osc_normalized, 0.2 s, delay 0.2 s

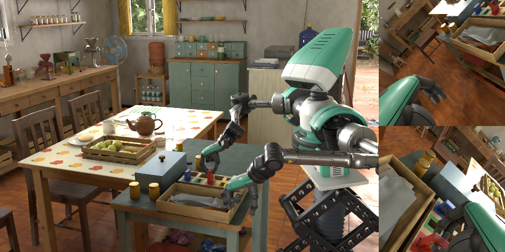R 466 -96 905, 0 -5 -100, 94 -35 2, 11, tips 15 32 124, 24 59 124, 6 58 125, -10 43 56, -22 42 51. L 412 417 1003, 0 -1 -100, -78 63 0, 57, tips 15 -11 124, 24 -83 125, 6 -83 125, -10 -40 66, -22 -39 59. Base. Camera 590 1484 1594, -2 -96 -29, -100 3 -2

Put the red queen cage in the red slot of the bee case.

[-0.001, -0.004, -0.053, 0.000, 0.000, 0.000, 1.00, 0.000, 0.000, 0.000, 0.000, 0.000, 0.000, 0.000, 0.000, 0.000, 0.000, 0.000, 0.000, 0.000, 0.000, 0.000, 0.000, 0.000, 0.000, 0.000, 0.000, 0.000, -0.19, 0.000, 0.000, 0.000, 0.000, 0.000, 0.000, 0.000, 0.000, 0.000, 0.000, 0.000, 0.000, 0.000, 0.000, 0.000, 0.000, 0.000, 0.000]
